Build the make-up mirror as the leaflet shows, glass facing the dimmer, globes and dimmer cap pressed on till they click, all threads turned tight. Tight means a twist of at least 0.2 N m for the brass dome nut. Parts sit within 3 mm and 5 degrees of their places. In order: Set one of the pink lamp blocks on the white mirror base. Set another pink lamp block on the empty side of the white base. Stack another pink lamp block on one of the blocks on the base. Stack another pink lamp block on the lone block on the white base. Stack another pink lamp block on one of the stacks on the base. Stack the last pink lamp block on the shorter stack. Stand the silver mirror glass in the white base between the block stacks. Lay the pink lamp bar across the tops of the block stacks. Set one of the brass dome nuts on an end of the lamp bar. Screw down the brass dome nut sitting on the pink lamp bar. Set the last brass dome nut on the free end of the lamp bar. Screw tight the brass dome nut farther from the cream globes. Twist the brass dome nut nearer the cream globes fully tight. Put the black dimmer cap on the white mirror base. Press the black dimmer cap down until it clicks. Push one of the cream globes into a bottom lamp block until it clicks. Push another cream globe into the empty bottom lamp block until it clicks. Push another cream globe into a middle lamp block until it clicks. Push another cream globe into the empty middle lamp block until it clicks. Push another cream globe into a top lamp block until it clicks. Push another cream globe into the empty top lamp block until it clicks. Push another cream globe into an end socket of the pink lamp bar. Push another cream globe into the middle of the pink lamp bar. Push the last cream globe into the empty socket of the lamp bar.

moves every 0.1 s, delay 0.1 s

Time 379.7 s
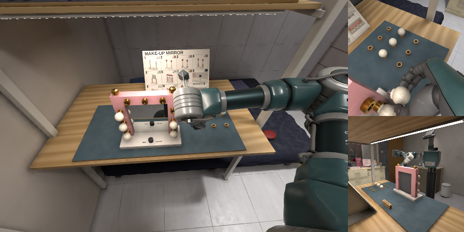C546 R513602344461581544591529529026t515522624i524564625m506562625r490542556l478542551e588546311 E483545

R477494485513516501500e451482522
R480494493511513499500e454478516
R485496500507510499500e466482509
R493497503504506500500e481486502
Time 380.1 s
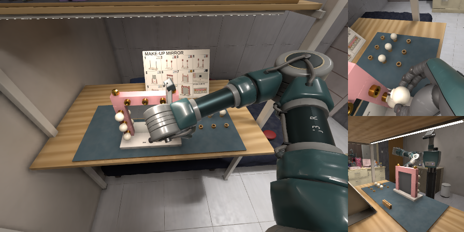C546 R505599340473570566596526512026t515522624i524564625m506562625r490542556l478542551e566538321 E483545

R498499502e492490499
hold
R499499499
hold
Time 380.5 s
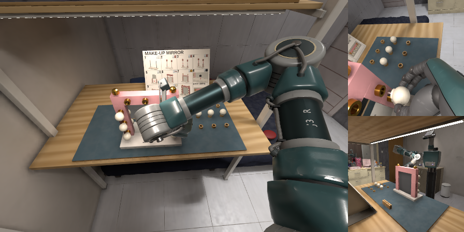C546 R504598341475569568596526509026t515522624i524564625m506562625r490542556l478542551e564535320 E483545

hold
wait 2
R499501501502500500500e499497500
R499502504503500500500e496493499
R499502506503500500500e497493499
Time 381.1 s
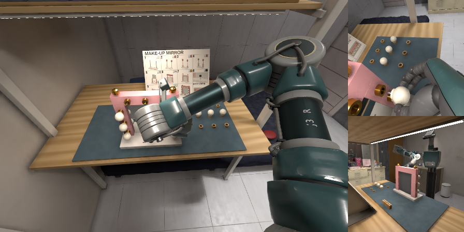C546 R504599342475568569596526510026t515522624i524564625m506562625r490542556l478542551e562534320 E483545

R499501506503500500500e497495499
R499501505e499496499
R499500504501500500500e501500500
R499499503e502501500
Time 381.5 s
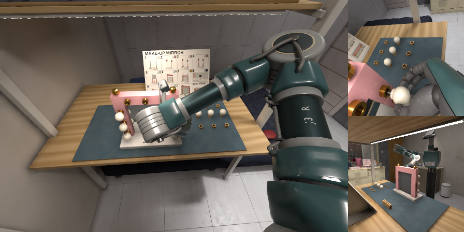C546 R503600345475565571596526511026t515522624i524564625m506562625r490542556l478542551e562532320 E483545

R499499503
Rt502513498m500496499r500501499
hold
hold
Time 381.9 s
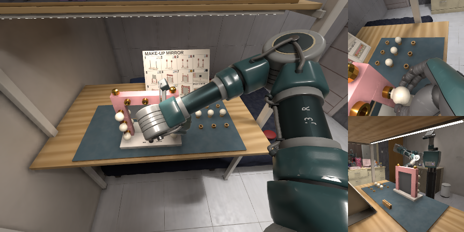C546 R503600346475565572596526511026t515522624i524564625m506562625r490542556l478542551e562532320 E483545

Rt502511498
Rt501509499i499495499m500497499
R500500500
R499500501
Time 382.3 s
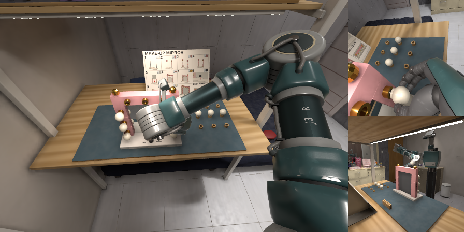C546 R503600346475565572596526511027t516522624i524564625m506562625r490543556l478542550e562532320 E483545

R499500502
R499500503
R499500503
R499500503
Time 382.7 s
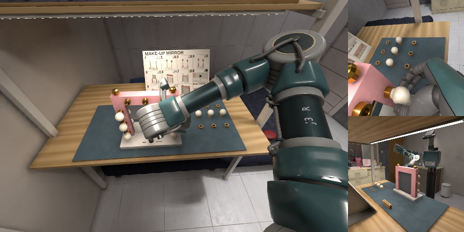C546 R503600347475565571596526511027t516521625i524564625m506562625r490543556l478542550e562532320 E483545

R499500503t501511498i499494498
R499501503t501513497i499493498m500496499
R499501502
R499501500
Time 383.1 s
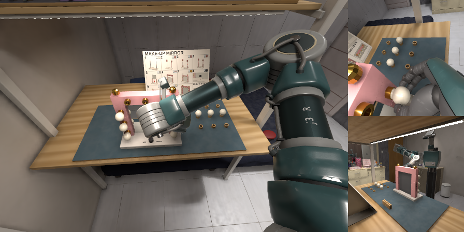C545 R503599348474565571596526511026t515521624i524564625m506562625r490543556l478542550e562532321 E483545

R500501498
R500501496
hold
hold
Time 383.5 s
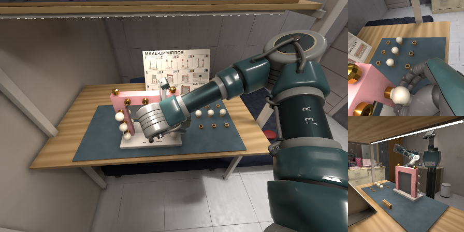C546 R503599347475565572596526511026t516521624i524564625m507562625r490543556l478542550e562532320 E483545

R499500498t500510498i499495499m500497499
R499500499t500503500i500498500m500499500
Rt500499500i500501500m500501500
Rt500499500i500501500m500501500
Rt500498500i500502500m500502500
R500499497t500498500i500503500m500503500
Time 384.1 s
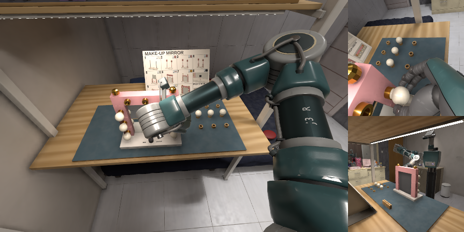C546 R503599347475565571596526511030t516519625i525565625m507563625r490543556l478542550e562532320 E483545

R502497490t500495500i500507500m500508500r500499501l500499501
R504494483t500491500i499513500m500516500r500499502l501497503
R513496479495495498500t499489500i499515500m500518500r500498506l500499504
R523502480488488495500t499493500r500499504l501498505
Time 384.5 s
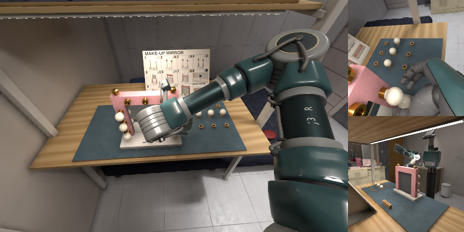C546 R506598342474567569596525512051t516511625i524578626m507577625r490541558l478540553e566531319 E483545

R534511494481481491500t499498500i500506500l500499506
R538517510477476488500t500501500r500498503
R539518525475475485500r500498503l500501503
R537515535474474483500r500499503l501500502
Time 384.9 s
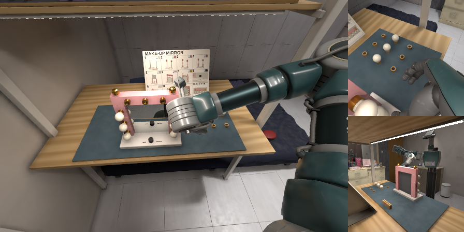C546 R519604342468586541593519532059t515509625i524583626m507584625r490540562l478539558e583533312 E483545

R534510546475474482500r500500502l501500501
R534506552476475481500e501506501
R535505554478475479500r500501502
R536506553479475477500e479507517
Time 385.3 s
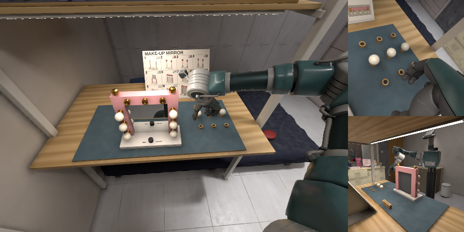C546 R536609363489599494578512562059t515509625i524583626m507584625r490539565l479539560e589535308 E483545

R537508550481475475500e473508520
R538511545483476473500e471511520
R538513542486476472500e471517520
R536515539488477471500e474526518
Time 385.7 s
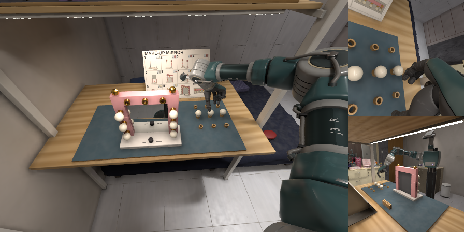C546 R552613380526593473558507581059t515509625i524583626m507584625r490540566l479539560e581538314 E483545

R532520534491479472500e475528516
R526524528494483476500e479529512
R516523517497488484500e487528508
R507520507499494492500
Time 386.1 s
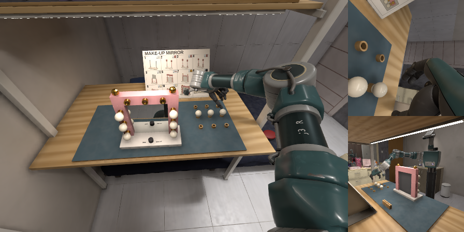C546 R567622395564572475535501594059t515509625i524583626m507584625r490540566l479539560e571551320 E483545

R501512501500497497500
hold
R498500499
hold
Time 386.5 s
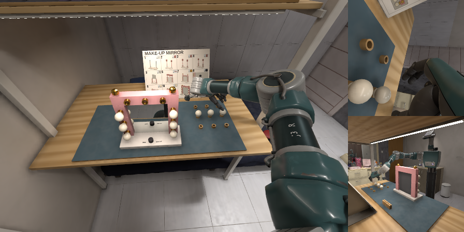C546 R568625396567571476533501595059t515509625i524583626m507584625r490540566l479539560e570553321 E483545

hold
hold
R500510496501500500500t500504500i500495500m500495500
R503521494
R506525494t500504500m500495500
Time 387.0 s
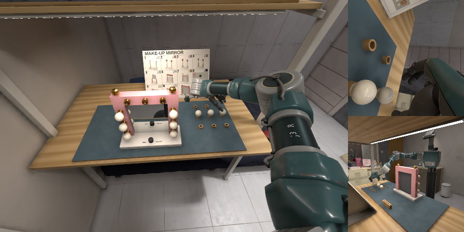C546 R568628395567571477533500595055t515511625i524581626m507582625r490540566l479539560e570554321 E483545

R506520496t500504500i500495500m500495500
R503513497t500504500i500495500m500495500
R501507498t500504500i500494500m500495500
Rt500504500i500494500m500495500
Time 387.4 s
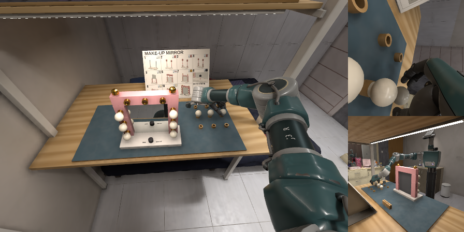C546 R570636394567571477533500595043t515516625i524574626m507575625r490540566l479539560e570559321 E483545

Rt500505500i500494500m500495500
Rt500505500i500494500m500495500
Rt500505500i500494500m500495500
Rt500505500i500494500m500495500
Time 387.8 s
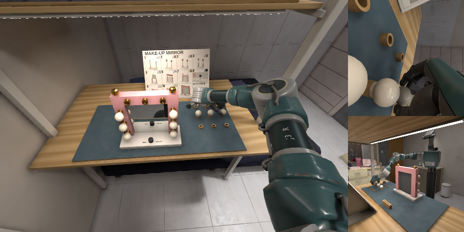C546 R570636394567571477533500595033t515521625i524568626m507569625r490540566l479539560e570559321 E483545

Rt500506500i500494500m500495500
Rt500500499i500499500m500495500
Rt500505499i499496499m500499499
Rt501511498i499494498m500497498r500500498l500500499
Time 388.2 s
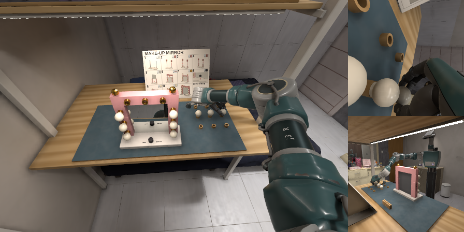C546 R570636394567571477533500595029t515521625i524565626m507565626r490540566l479539560e570559321 E483545

Rt501515497i499493498m499497498r500500497l501500497
Rm499496498
R499498499t501514497i499493498m500495498r500500497
R499493499r500500497l501500497
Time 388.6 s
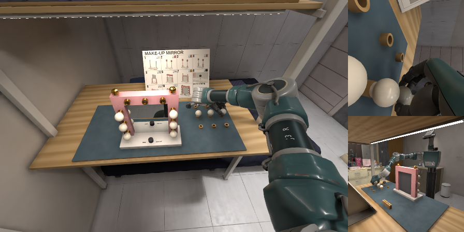C546 R570636394567571477533500595027t515523624i524565626m506566625r490540563l479539557e570559321 E483545

R499487499i498492497
R498479497501501501500r500500497
R496472494501502502500t502514497m499494498r500501497l500500498
R486465486504507507500i499492498l500500498
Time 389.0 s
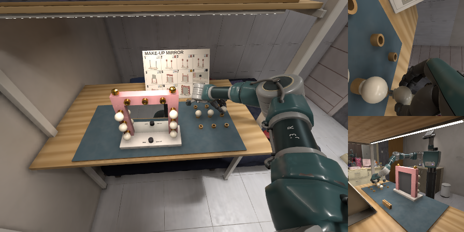C546 R570630394566572477533499594027t515523624i524565625m507565625r490540560l480539554e571556320 E483545

R476462477507512513500t502515497r500501498l500501498
R469464470509515516500
R469470468509515516500i499491498r499501498l500501499
R479482479506510511500
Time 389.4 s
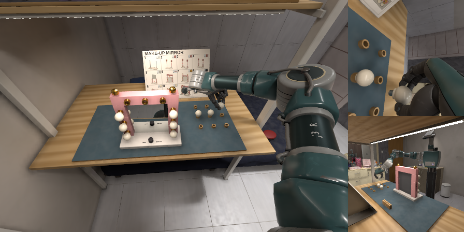C546 R559616384548585476549498587026t515524624i524565626m506565625r490541558l479540552e578548317 E483545

R492493491
Rr500502499l500501499
hold
hold
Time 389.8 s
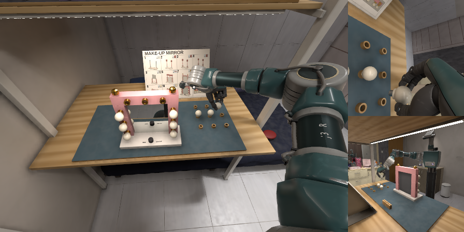C546 R556614381540588476554498584026t515523625i524565626m506565625r490542556l478541551e581546315 E483545

hold
R486489485504507508500
R472478470509514515500
R466471463511517518500
R467471462511517518500
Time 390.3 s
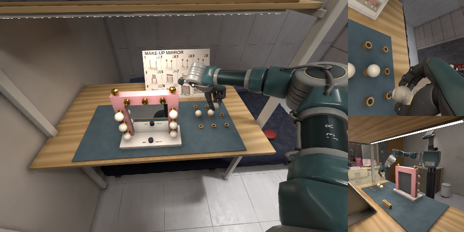C546 R550610375528593478562500579026t515523625i524565626m506565625r490543556l478541551e583545313 E483545

R467472464510517518500
R467473465510516518500
R467475466509516517500
R466476467509516517500
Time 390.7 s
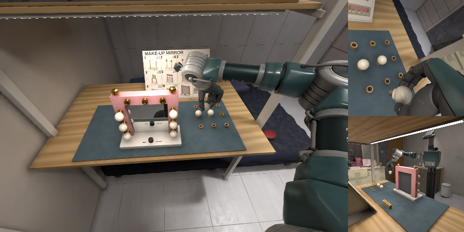C546 R535598361499599490578507562026t515523625i524565626m506565625r490543556l478541551e588543310 E483545

R464478470509516517500e497487499
R463480472509516516500e494482500
R462482474509516516500e490486503
R460485476509515516500e487491506
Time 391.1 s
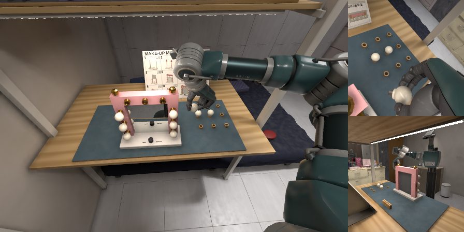C546 R518588348473596509588521542026t515524625i524565626m506565625r490543556l478541551e586537311 E483545

R459489479509515516500
R458492481509515516500
R456494483508515516500
R455496484508515516500
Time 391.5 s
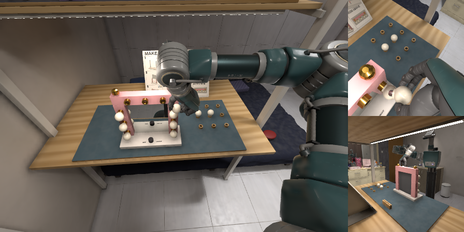C546 R500584341456585529589537527026t515524625i524565626m506565625r490543556l478541551e577534315 E483545

R453500486509514516500
R452502487509514516500
R450504488509515516500e455499513
R450505490509515516500
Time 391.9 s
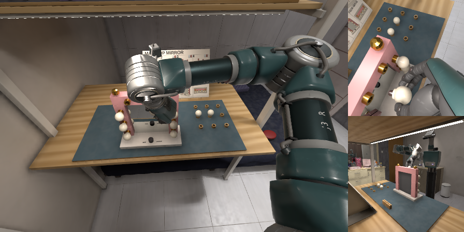C546 R483583336447572546584552515026t515524625i524565626m506565625r490543556l478541551e565534320 E483545

R453506495508513515500
R459506501507511513500
R472505506505508509500
R484502508503504505500
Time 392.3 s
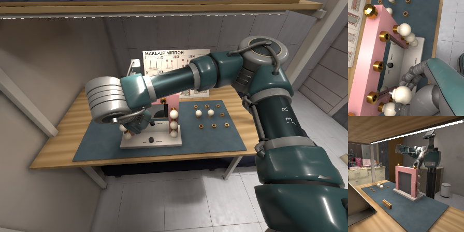C546 R464585335445554564574567506026t515524625i524564626m506565625r490543556l478541551e546536324 E483545

R494500506
R498500502
R499500499500500500500
hold
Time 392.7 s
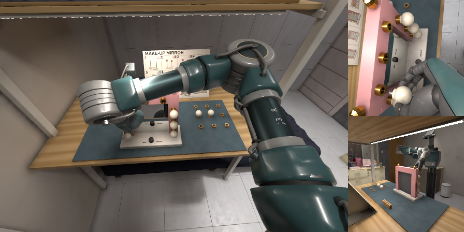C546 R460586338445550567571570505026t515524625i524564626m506565625r490543556l478541551e542537324 E483545

hold
Ri498490497m500495499l500501500
hold
hold
R500500499
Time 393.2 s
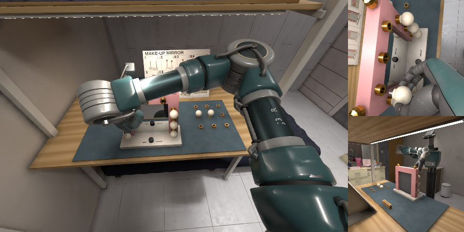C546 R460586338445550567571570505026t515523625i524564626m506565625r490543556l478542551e542537324 E483545

hold
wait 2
R499500501501502500500
R498500504501503500500
R498500506501504500500
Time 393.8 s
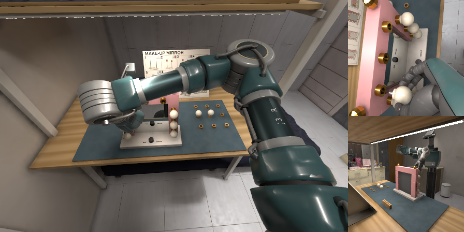C546 R460586339446549568571570505026t515523625i524564626m506565625r490543556l478542551e541537324 E483545

R498500507502504500500
R498500506501503500500
R499500505
R499499503
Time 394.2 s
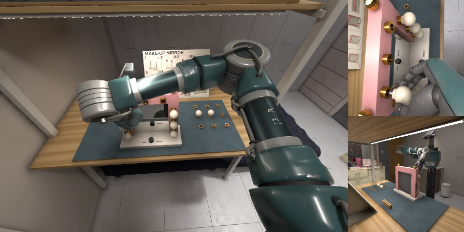C546 R459586342450549571571570502026t515523625i524564626m506565625r490543556l478542551e540538324 E483545

R499499502
hold
hold
hold
